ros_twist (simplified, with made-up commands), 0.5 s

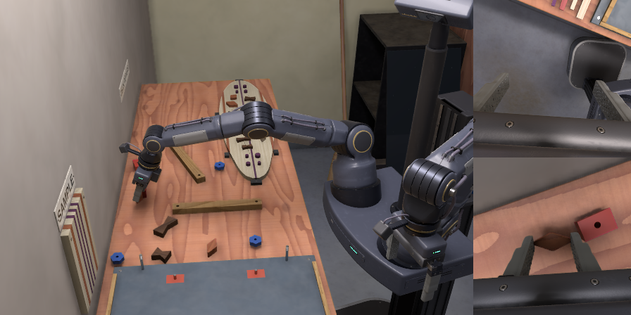R 726 -368 55, 30 -16 -94, -48 -88 0, 47. L 299 434 309, 0 0 -100, 0 -100 0, 110. Base. Camera 852 1043 1080, -26 -80 -54, -95 32 -2

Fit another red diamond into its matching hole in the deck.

right_twist: {linear: {x: -0.206, y: -0.091, z: 0.044}, angular: {x: -0.01, y: 0.00, z: 0.01}}
right_gripper: {position: 0.036}
left_twist: {linear: {x: -0.001, y: 0.000, z: 0.000}, angular: {x: 0.00, y: 0.00, z: 0.00}}
left_gripper: {position: 0.110}
cmd_vel: {linear: {x: 0.000, y: 0.000}, angular: {z: 0.000}}
